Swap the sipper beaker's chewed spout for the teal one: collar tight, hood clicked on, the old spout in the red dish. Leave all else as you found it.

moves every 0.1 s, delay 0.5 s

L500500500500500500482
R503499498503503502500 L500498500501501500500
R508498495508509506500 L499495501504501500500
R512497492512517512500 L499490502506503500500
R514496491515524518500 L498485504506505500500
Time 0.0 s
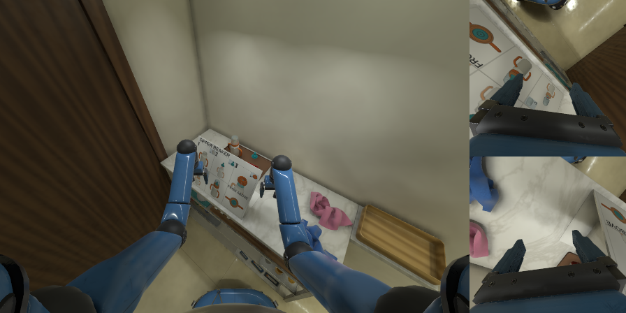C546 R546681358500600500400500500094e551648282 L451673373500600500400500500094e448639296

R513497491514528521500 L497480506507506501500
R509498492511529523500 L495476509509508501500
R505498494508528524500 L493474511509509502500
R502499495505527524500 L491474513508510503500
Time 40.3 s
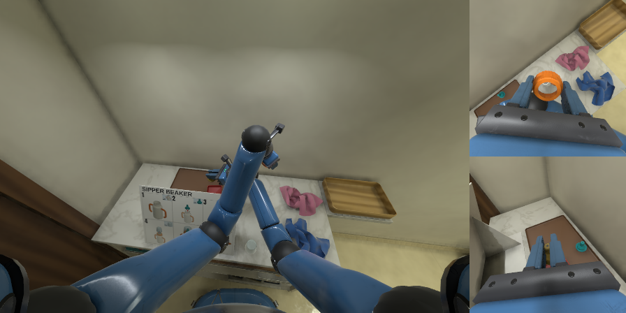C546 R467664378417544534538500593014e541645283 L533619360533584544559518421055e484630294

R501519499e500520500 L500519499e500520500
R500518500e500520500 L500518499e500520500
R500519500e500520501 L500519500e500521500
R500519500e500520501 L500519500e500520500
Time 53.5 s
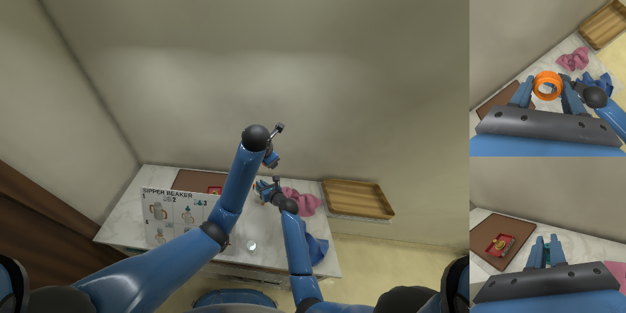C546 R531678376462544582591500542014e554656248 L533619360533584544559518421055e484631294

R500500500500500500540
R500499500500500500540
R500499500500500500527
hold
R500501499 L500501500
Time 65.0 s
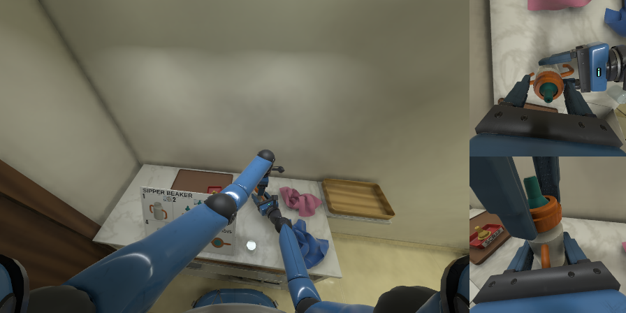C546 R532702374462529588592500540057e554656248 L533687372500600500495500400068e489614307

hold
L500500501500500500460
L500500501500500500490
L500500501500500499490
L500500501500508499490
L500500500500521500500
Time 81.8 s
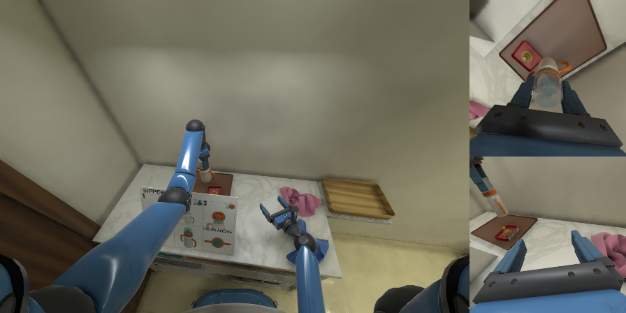C546 R542682350462529588592500540090e550653221 L456664394501600500440500580053e452621315

L489527502
L498526501
L501517500
L501508500501499500500
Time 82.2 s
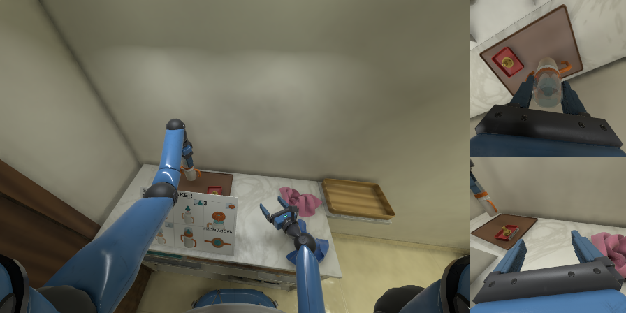C546 R542682350462529588592500540090e550653221 L434666397500600500425500566053e442617318

L501503499
L500500499500500500500
hold
hold
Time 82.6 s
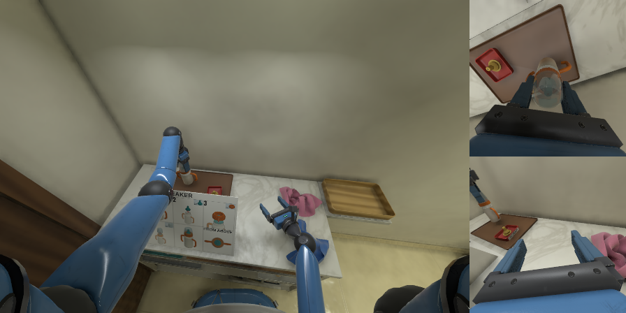C546 R542682350462529588592500540090e550653221 L429677398500600500423500563053e438615319

L501500500
L500503500
L500506499
L500506499
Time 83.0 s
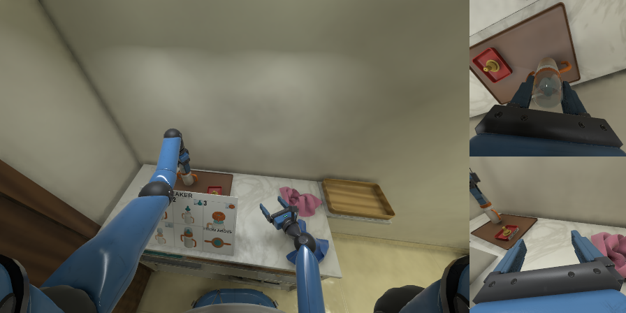C546 R542682350462529588592500540090e550653221 L429679398500600500422500563053e438616319

L500505499
L500504500
L500504499
hold
L500500500
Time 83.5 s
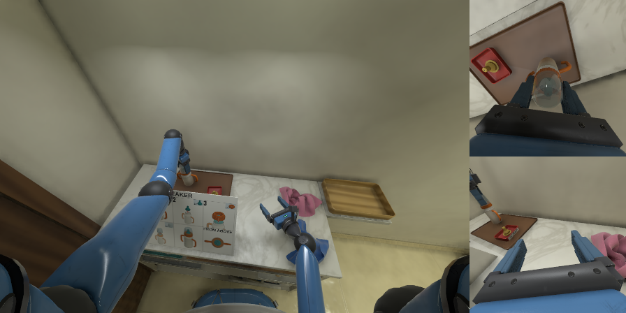C546 R542682350462529588592500540090e550653221 L429680398500600500422500563053e438616319

hold
hold
hold
L500500500500500500525
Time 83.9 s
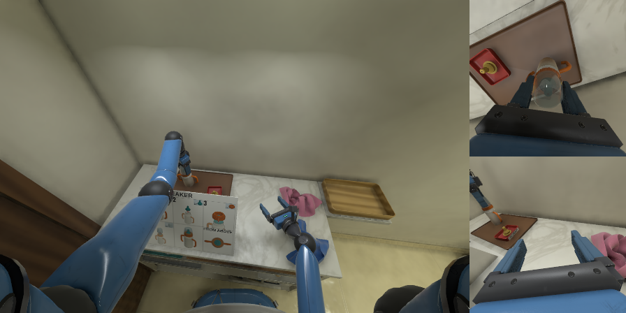C546 R542682350462529588592500540090e550653221 L429683398500600500422500563053e438615319

hold
hold
hold
hold
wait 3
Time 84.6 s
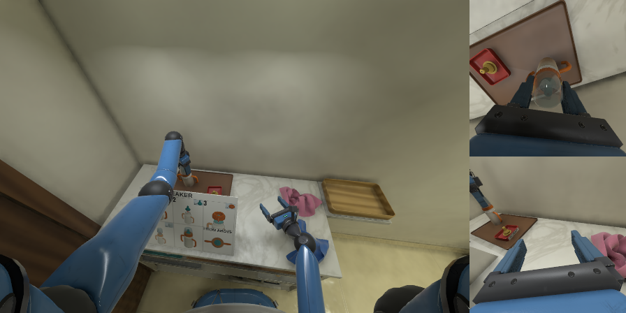C546 R542682350462529588592500540090e550653221 L429683398500600500422500563053e438615319

L500498499
L500493499
L500485500
L500475500
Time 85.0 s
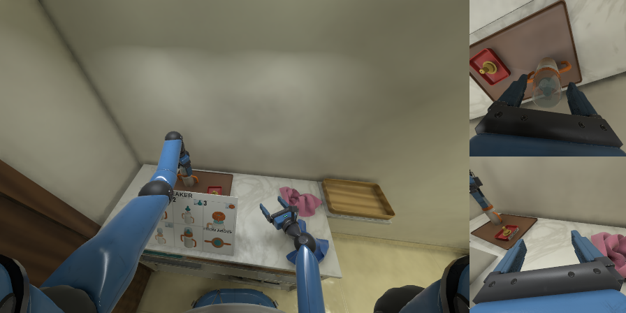C546 R542682350462529588592500540090e550653221 L429683398500600500422500563078e438615319

L500466499
L500459498
L500455496500500500500
L499455491502500500500
L498460486505500501500
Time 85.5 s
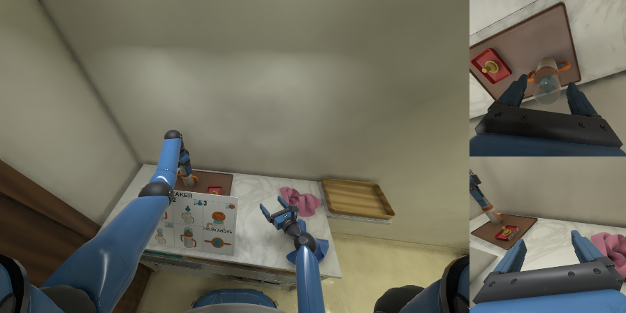C546 R542682350462529588592500540090e550653221 L429679398500600500422500563078e438616318

L497470487509500501500
L498481490512500501500
L499492495508500501500
hold
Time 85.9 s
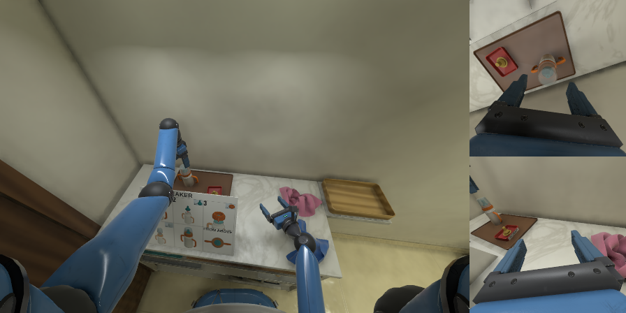C546 R542682350462529588592500540090e550653221 L429662397500600501422500563078e438616318

hold
L500500501
hold
hold
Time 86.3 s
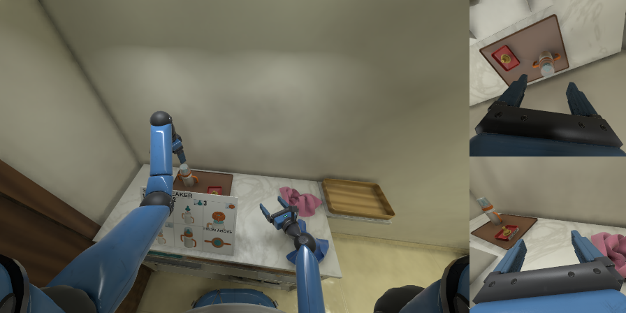C546 R542682350462529588592500540090e550653221 L429648392499599514422490562078e438624312

hold
L500500499
hold
hold
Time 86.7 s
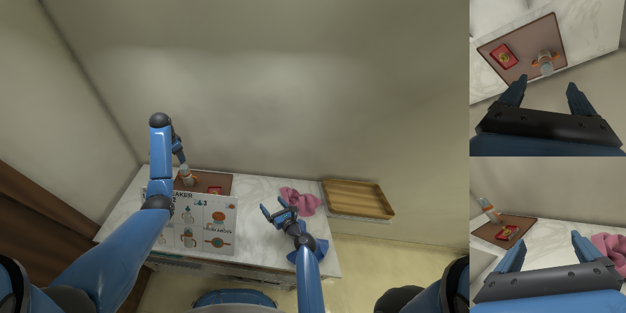C546 R542682350462529588592500540090e550653220 L429648392498599516422488562078e438625311

hold
hold
hold
hold
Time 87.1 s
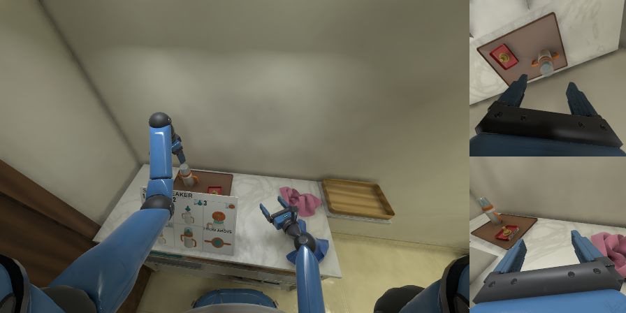C546 R542682350462529588592500540090e550653221 L429648392498599516422488562078e438625311

hold
hold
hold
hold
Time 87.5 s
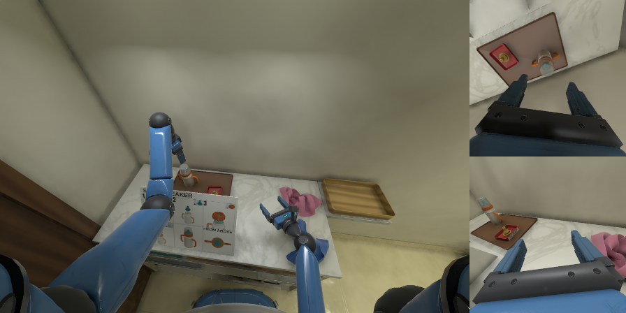C546 R542682350462529588592500540090e550653221 L429648392498599516422489562078e438625311

hold
hold
hold
hold
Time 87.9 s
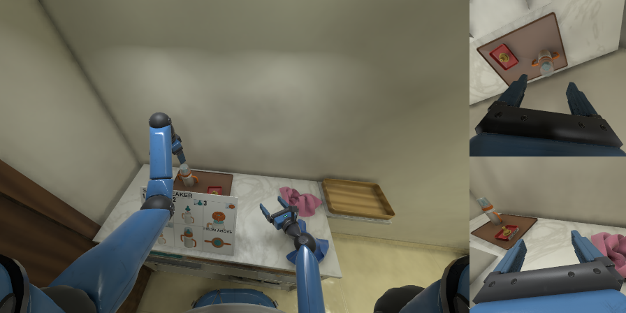C546 R542682350462529588592500540090e550653221 L429648392498599516422489562078e438625311

done
